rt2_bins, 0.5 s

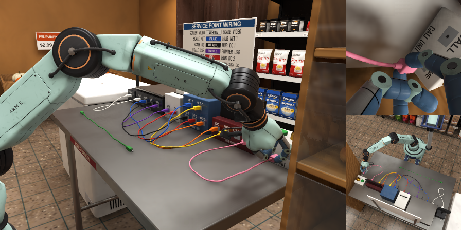R 619 -390 852, 61 -1 -79, 79 -1 61, 20, tips 0 29 102, 13 4 143, -12 1 142. Base. Camera 31 -738 1153, 57 77 -28, 81 -59 1

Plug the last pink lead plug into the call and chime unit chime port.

0 140 128 123 128 127 129 246 128 128 128 128 128 128 128 128 128 128 128 128
